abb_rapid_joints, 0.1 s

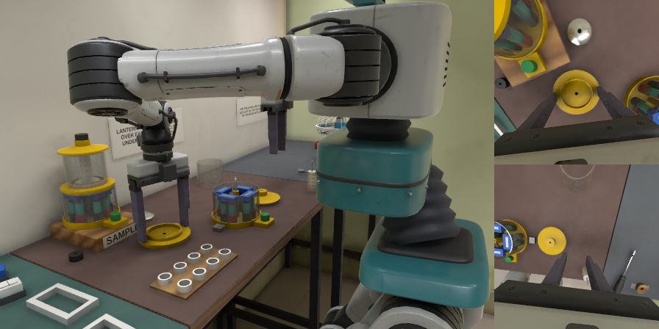R joints 115 59 -114 124 -81 82 -119, 371 -249 138, 0 0 -100, -1 -100 0, 47. L joints 89 37 -105 98 -93 75 -134, 465 169 24, 0 0 -100, -26 -97 0, 101. Torso joints 307. Base. Camera -83 740 367, 48 -84 -25, -87 -49 -2
T_ROB_R: MoveAbsJ [114.8,59.5,-113.5,123.7,-80.6,81.9,-118.6], vmax, fine, tool0;
T_ROB_R: g_MoveTo 46.8;
T_ROB_L: MoveAbsJ [89.3,37.2,-105.2,98.2,-93.0,74.7,-133.6], vmax, fine, tool0;
T_ROB_L: g_MoveTo 101.0;
Set_torso [306.9];
Set_base [0.0,0.0,0.0];

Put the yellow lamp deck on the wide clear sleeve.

T_ROB_L: g_MoveTo 77.0;
Set_base [0.0,0.1,0.0];
